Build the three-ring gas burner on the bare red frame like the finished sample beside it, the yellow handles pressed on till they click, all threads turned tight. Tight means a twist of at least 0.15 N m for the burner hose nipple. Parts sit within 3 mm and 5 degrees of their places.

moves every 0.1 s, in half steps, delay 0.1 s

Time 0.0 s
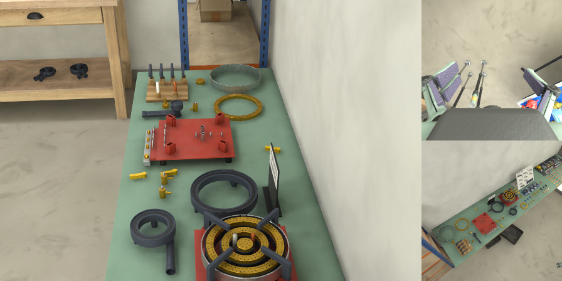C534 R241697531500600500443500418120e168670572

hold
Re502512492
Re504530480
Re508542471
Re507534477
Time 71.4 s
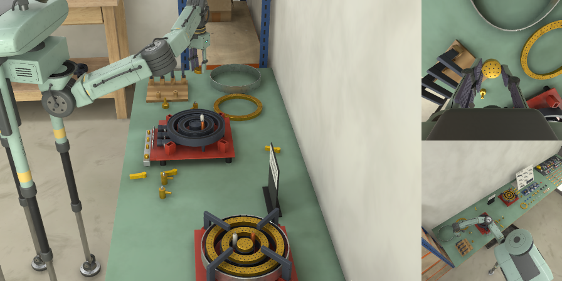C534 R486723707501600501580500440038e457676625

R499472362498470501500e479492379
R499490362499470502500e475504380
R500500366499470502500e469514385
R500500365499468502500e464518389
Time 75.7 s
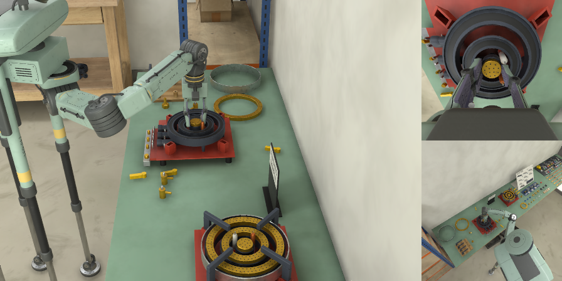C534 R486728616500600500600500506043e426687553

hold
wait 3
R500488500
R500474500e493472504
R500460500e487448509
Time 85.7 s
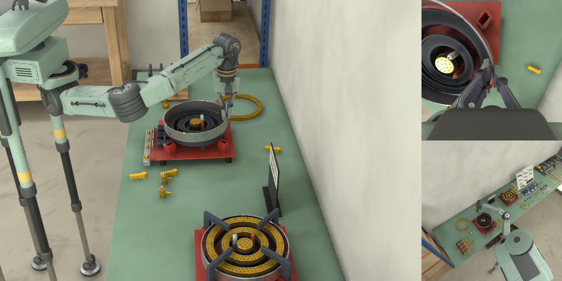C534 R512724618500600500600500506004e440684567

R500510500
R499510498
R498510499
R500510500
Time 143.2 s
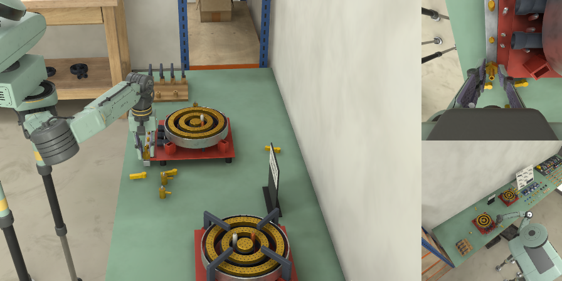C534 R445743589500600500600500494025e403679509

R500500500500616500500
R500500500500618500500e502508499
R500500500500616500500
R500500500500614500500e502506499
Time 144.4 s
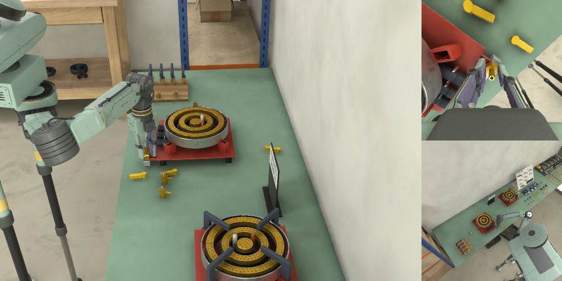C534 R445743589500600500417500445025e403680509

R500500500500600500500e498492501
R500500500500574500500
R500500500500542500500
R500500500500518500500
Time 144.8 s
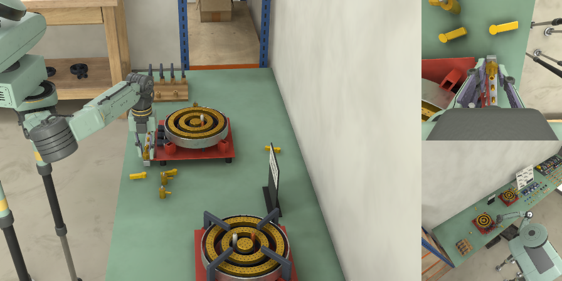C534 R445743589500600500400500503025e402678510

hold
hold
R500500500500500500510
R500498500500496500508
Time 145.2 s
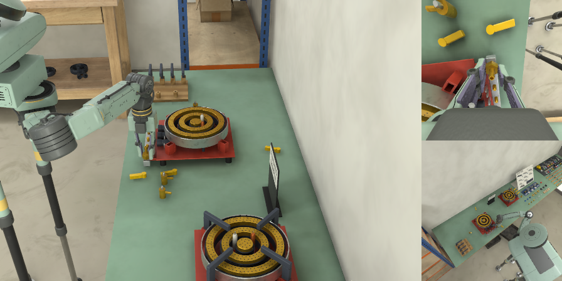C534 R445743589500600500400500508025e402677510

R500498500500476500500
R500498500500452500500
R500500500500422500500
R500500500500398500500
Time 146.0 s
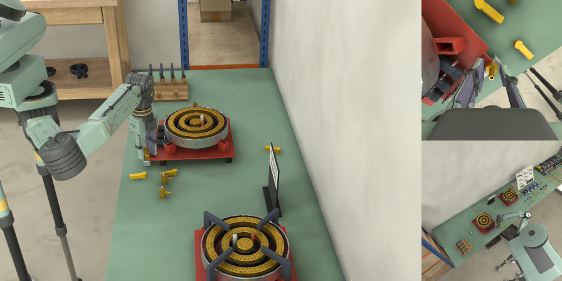C534 R445742589500600500442500418033e406690508

R500502500500382500500e514536502
R500502500499386502500e504504501
R500500500500384500500e503502503
R500498500500384500500e498488501
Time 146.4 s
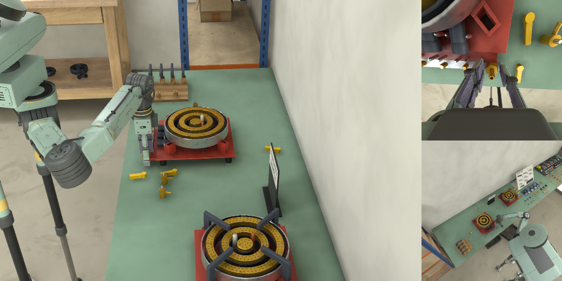C534 R445742589500600500522500403033e408696508

R500500500500384500500e500500500
R500500500500384500500e500498500
R500500500500382500500e500500500
R500500500500384500500e501504498
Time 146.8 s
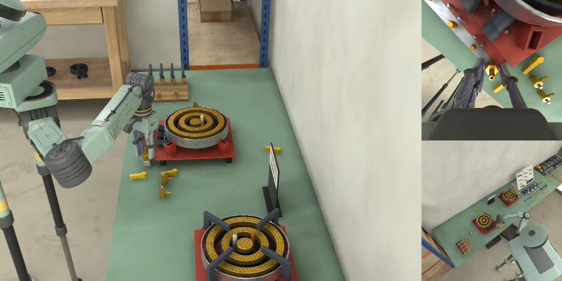C534 R445742589500600500587500450033e409696508

R500500500500384500500e499500498
R500500500500384500500e504508501
R500500500500384500500e495492496
R500500500500384500500e500500500
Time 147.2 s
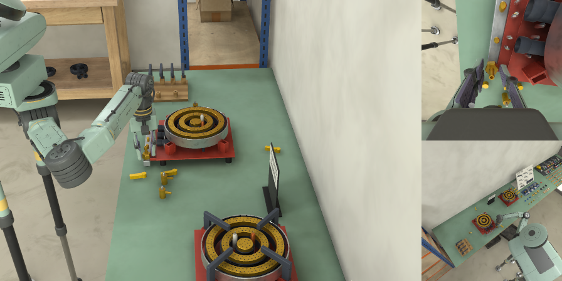C534 R445742589500600500595500530033e409696508

R500500500500382500500e498494499
R499500502500382500500e502502501
R500500500500384500500e502504501
R500500500500386500500e498496499
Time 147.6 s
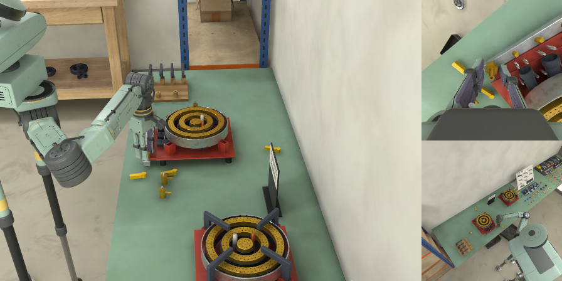C534 R445742589500600500542500591033e409695508

R500500500500388500500e501506498
R500500500500398500500e500500500
R500500500502426501500e492488498
R501500498500458500467
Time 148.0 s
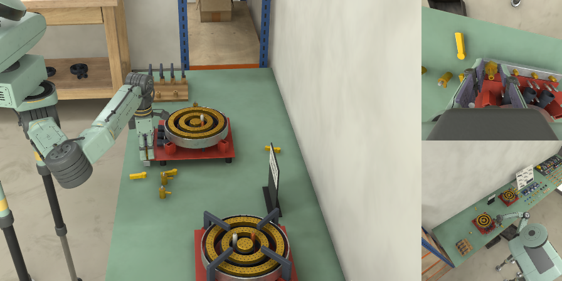C534 R445742589500600500468500595033e409696508

R500500500500482500500
hold
hold
hold
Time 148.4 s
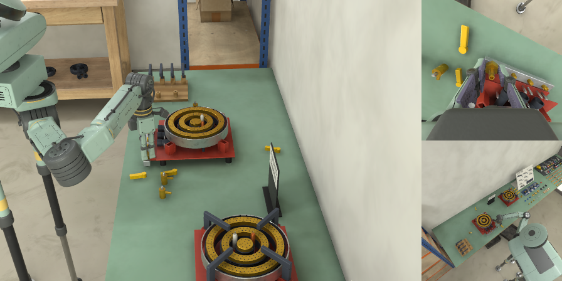C534 R445742589500600500457500590026e408695508

hold
hold
hold
hold
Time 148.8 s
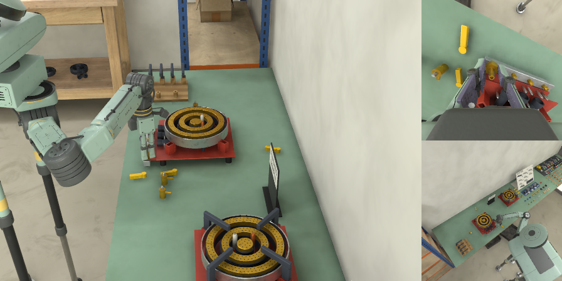C534 R445742589500600500457500590025e408695508

hold
R500500500500524500500e496486501
R500500500500550500500
R500500500500580500500e487466500
R500500500500602500500e484456504
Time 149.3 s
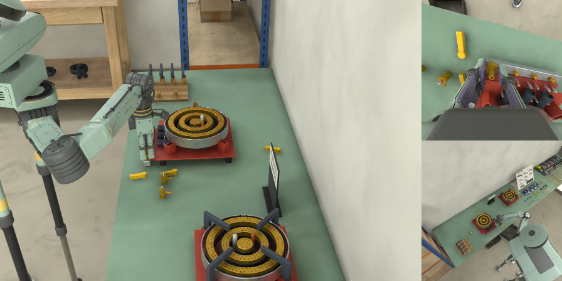C534 R445742589500600500479500598025e407692508

R500500500500614500500
R500500500500616500500e481448507
R500500500500616500500
R500500500500616500500e493478504
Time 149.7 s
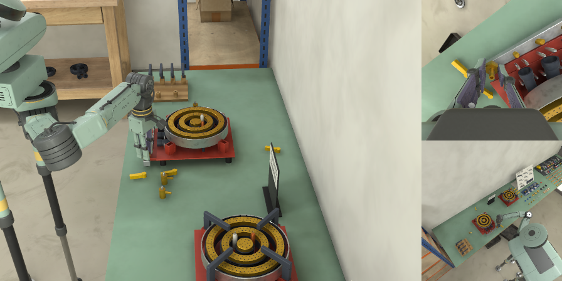C534 R445742589500600500556500583025e404683509

R500500500500616500500
R500500500500618500500e502502501
R500500500500610500500
R500500500500604500500e505514497
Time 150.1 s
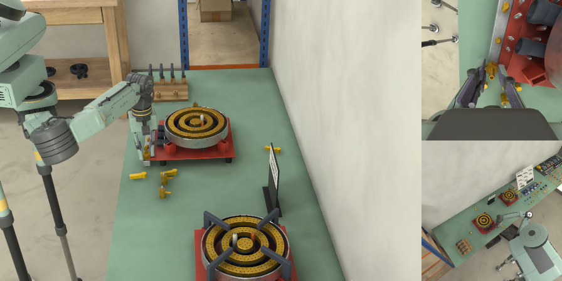C534 R445742589500600500599500515025e403679509

R500500500500594500500
R500500500500584500500e499496502
R500500500500574500500e504506501
R500500500500566500500
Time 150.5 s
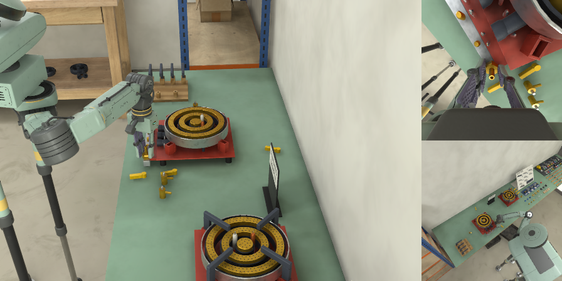C534 R445743589500600500588500452025e403679509

R500500500500558500500
R500500500500552500500
R500500500500544500500e502504501
R500500500500538500500e509522496
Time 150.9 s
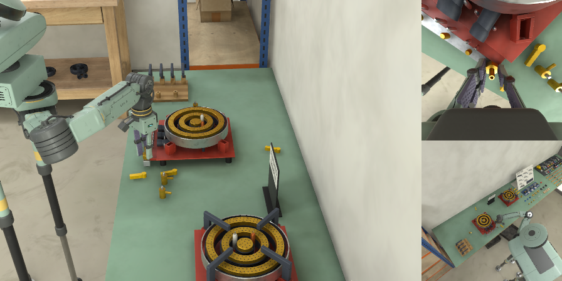C534 R445743589500600500562500421025e402678509

R500500500500528500500
R500500500500500500500e500500500
hold
hold
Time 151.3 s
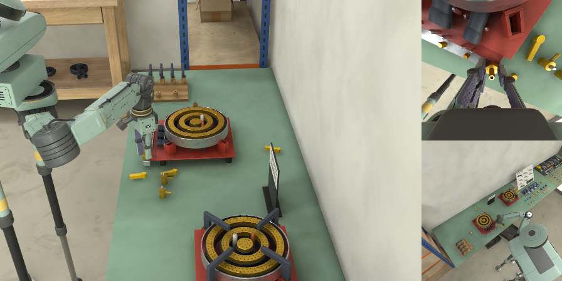C534 R445743589500600500553500415025e403681509

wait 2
R500500500500500500500
R500500500500512500500
R500500500500522500500
R500500500500520500500
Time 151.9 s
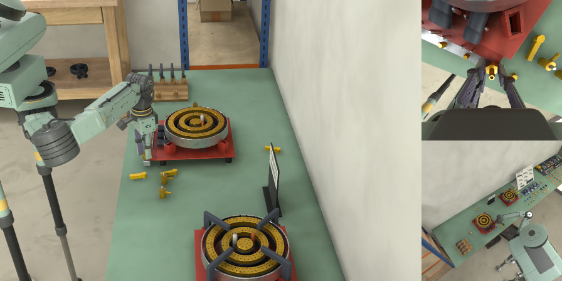C534 R445743589500600500549500413025e403680509

hold
hold
R500500500500510500500
R500500500500516500500
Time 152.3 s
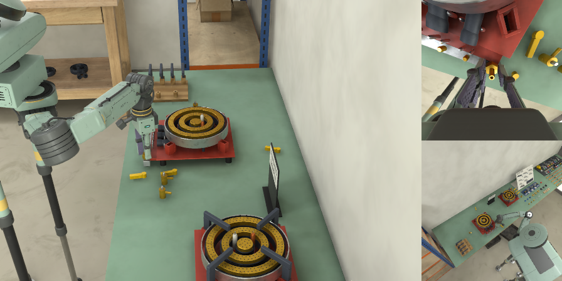C534 R445743589500600500544500410025e403680509

R500500500500514500500
hold
hold
R500500500500502500510
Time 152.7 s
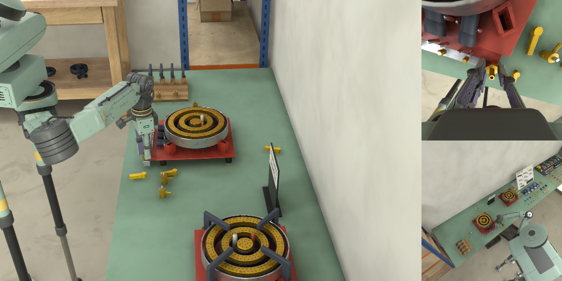C534 R445743589500600500538500408025e402679509

R500500500500502500508
hold
hold
hold
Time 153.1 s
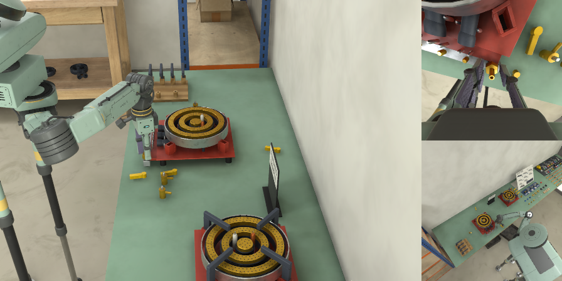C534 R445743589500600500537500407033e402679509

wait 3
R500490500
R500476500
R501448502e506508500
R504426507e513502506
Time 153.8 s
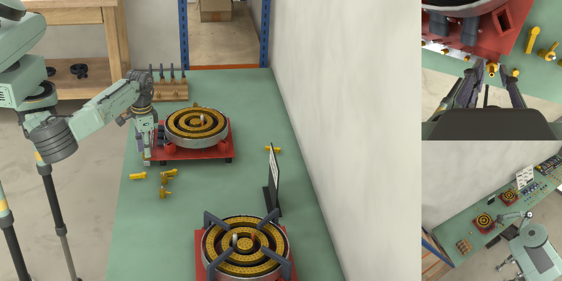C534 R445739589500600500537500407033e402678510

R514422525
R523432549500496500500
R537458582500494500500e581474563
R548482608500494500500e613498583
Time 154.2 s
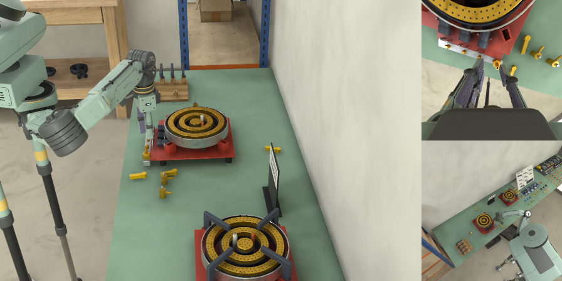C534 R448724596500600500539500408033e407675514

R556498623500492500500
R557500627500492500500
R556500629500492500500
R556500629501492498500e573488619
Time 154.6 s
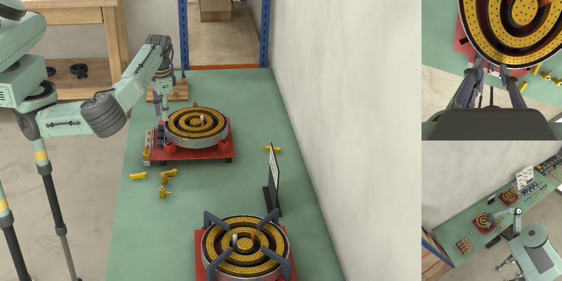C534 R459723621499600500543500410033e430674533

R558502630501492498500e562492622
R557502625501492498500e552500621
R558504628502490499500e546508628
R558510628503490497500e538514628
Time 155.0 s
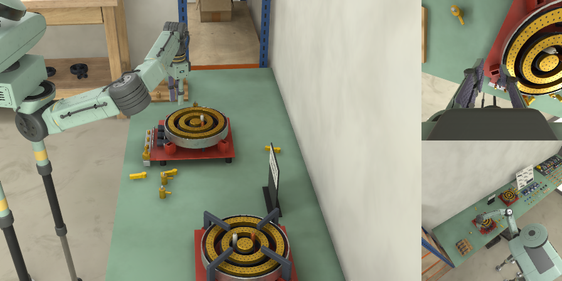C534 R471723647499600499549500413033e443673559

R556528623501492496500e530526625
R550546608501494498500e521536613
R538562584502494499500e517540584
R527564552e511534547
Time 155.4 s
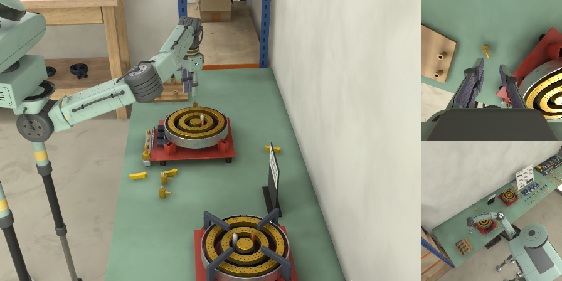C534 R481729671499600499553500415033e450678586

R514550523
R506530508
R502512501501500498500
R501504498
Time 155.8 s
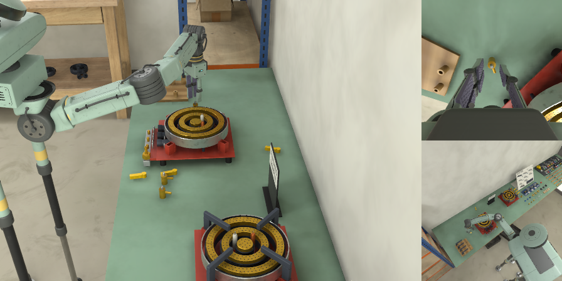C534 R483738676499600500554500416033e451683592

hold
hold
hold
R498504499500496500500
R498508499500492500500
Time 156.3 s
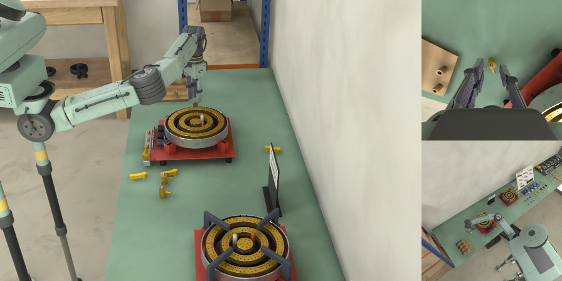C534 R484738676500600500554500416033e451683592

R498520499500490500500
R498532499
R498540499500496500500
R501538498
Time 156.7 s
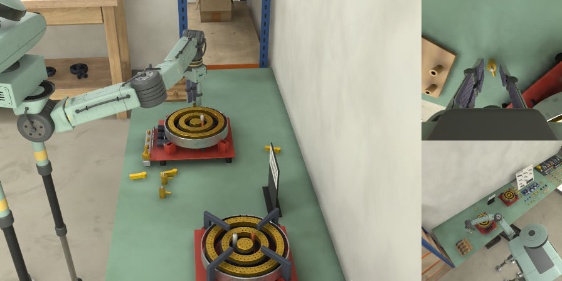C534 R483743676500600500559500419033e452686591

R501528498
R500518500
hold
hold
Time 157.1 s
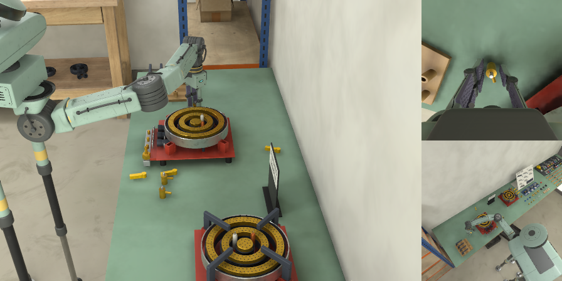C534 R483749676500600500559500419033e453689591

R500500500500500500467
hold
hold
hold
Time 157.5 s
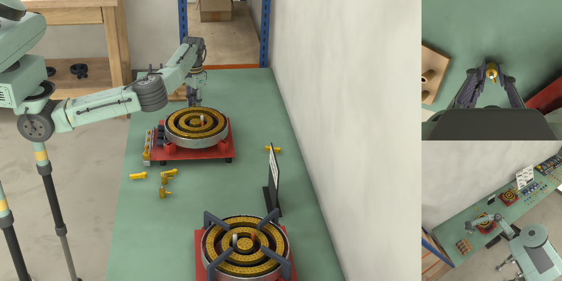C534 R483749676500600500559500419023e453689591

hold
hold
hold
hold
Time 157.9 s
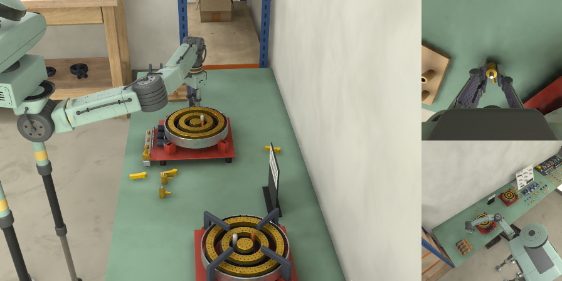C534 R483749676500600500559500419018e453689591

hold
hold
R500492500
R501482498e497488497
R495460490500490500500e493474488
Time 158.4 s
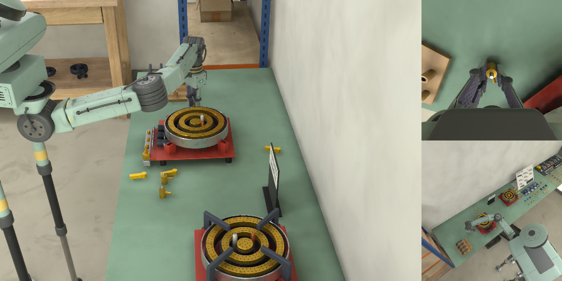C534 R483748676500600500559500420018e453689591

R488438476500478500500e491466474
R473418450500456500500e488458449
R461412428500436500500
R452416413500420500500
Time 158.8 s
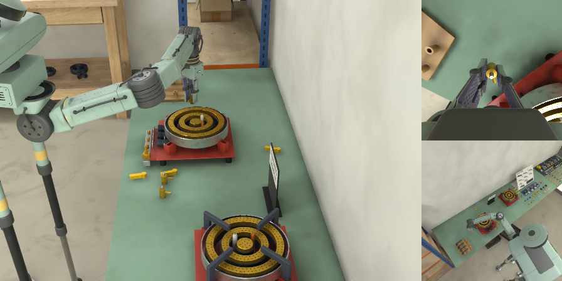C534 R479734669501600500576500435018e451683585

R450430406499414502500e481482409
R447452403498412501500e479494406
R448476401498412501500e479512406
R447492403498410501500e479526408
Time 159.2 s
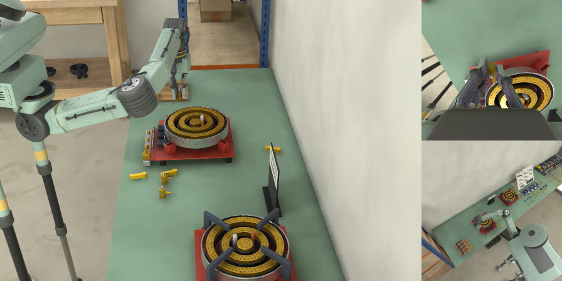C534 R469722649501600501599499490018e447678565

R448500401497408503500e471526406
R448500401498410501500e459510407
R446500401498410501500e445498403
R445502403499412502500e440500407
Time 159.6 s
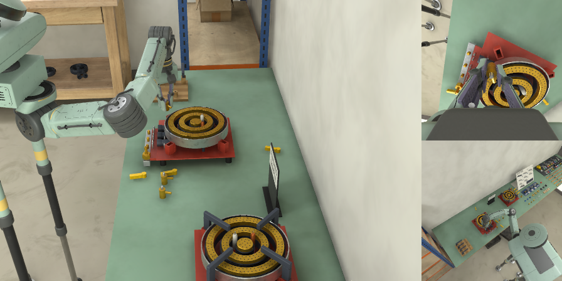C534 R458721629501600501586499551018e441682545

R447506403499410502500e431500409
R450520408499414502500e425502414
R457536421498426501500e432514426
R469552441498446501500e454532445
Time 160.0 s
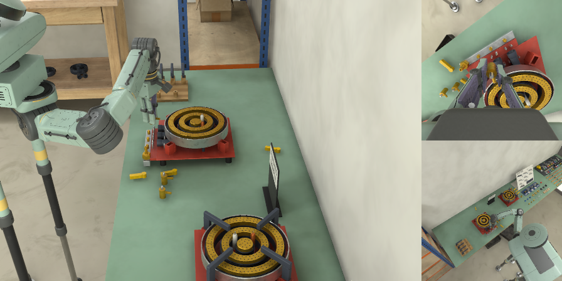C534 R448724610501600501541499591018e427682526

R482558463499468502500
R492544485499484502500
R497524497
R499510502
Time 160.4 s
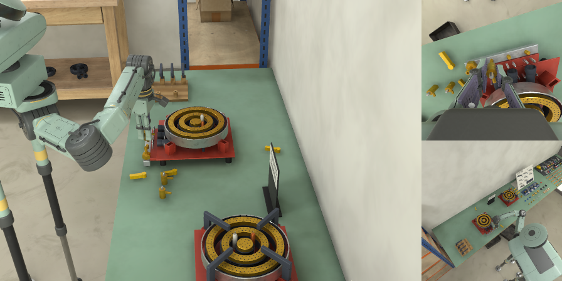C534 R444734603500600500520500598018e421690517

R500504500
hold
hold
hold
hold
